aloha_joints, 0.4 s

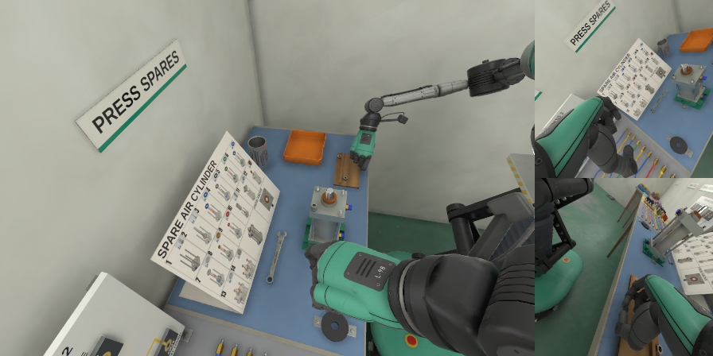R joints 5 50 -20 92 86 -69 -78, 370 -274 13, -1 0 -100, 14 99 0, 2, tips 17 34 106, 19 58 108, 6 44 63, -10 42 56, -22 42 51. L joints 46 87 -30 118 91 -67 6, 439 322 362, 1 0 -100, -91 42 -1, 32, tips 16 -15 108, 16 -79 108, 6 -43 74, -10 -40 66, -21 -39 59. Torso joints 359. Base. Camera 475 452 729, 25 -63 -74, -96 -26 -10
[0.796, 1.516, -0.518, 2.051, 1.585, -1.161, 0.098, 0.33, 0.016, -0.015, 0.108, 0.016, -0.079, 0.108, 0.006, -0.043, 0.074, -0.010, -0.040, 0.066, -0.021, -0.039, 0.059, 0.087, 0.872, -0.346, 1.606, 1.495, -1.198, -1.363, 0.02, 0.017, 0.034, 0.106, 0.019, 0.058, 0.108, 0.006, 0.044, 0.063, -0.010, 0.042, 0.056, -0.022, 0.042, 0.051, 0.359, 0.000, 0.000, 0.000]

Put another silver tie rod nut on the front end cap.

[0.796, 1.519, -0.518, 2.053, 1.586, -1.160, 0.098, 0.33, 0.016, -0.014, 0.108, 0.016, -0.079, 0.108, 0.006, -0.043, 0.074, -0.010, -0.040, 0.066, -0.021, -0.039, 0.060, 0.144, 0.853, -0.360, 1.575, 1.489, -1.228, -1.354, 0.00, 0.018, 0.039, 0.103, 0.020, 0.053, 0.105, 0.006, 0.045, 0.063, -0.011, 0.042, 0.056, -0.021, 0.041, 0.051, 0.359, 0.000, 0.000, 0.000]
